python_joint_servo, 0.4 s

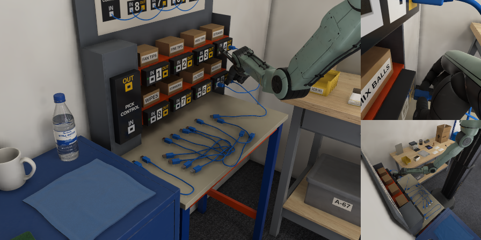R joints 27 32 60 -24 -50 78, 741 -387 93, 51 2 -86, 6 -100 1, 2, tips 19 42 128, 24 71 132, 8 54 75, -14 52 68. Torso joints 735. Base. Camera -177 830 714, 63 -61 -48, -69 -72 2
arm.servo_j([0.478, 0.551, 1.056, -0.419, -0.880, 1.353])
arm.gripper.move(0.002)
arm.move_thumb(0.019, 0.042, 0.128)
arm.move_index(0.024, 0.071, 0.132)
arm.move_middle(0.008, 0.054, 0.075)
arm.move_ring(-0.014, 0.052, 0.068)
torso.move(0.735)
base.move(0.000, 0.000, 0.000)

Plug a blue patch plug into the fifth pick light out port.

arm.servo_j([0.458, 0.585, 0.999, -0.458, -0.876, 1.437])
arm.gripper.move(0.000)
arm.move_thumb(0.025, 0.060, 0.118)
arm.move_index(0.029, 0.050, 0.119)
arm.move_ring(-0.014, 0.051, 0.067)
base.move(0.000, 0.000, 0.001)
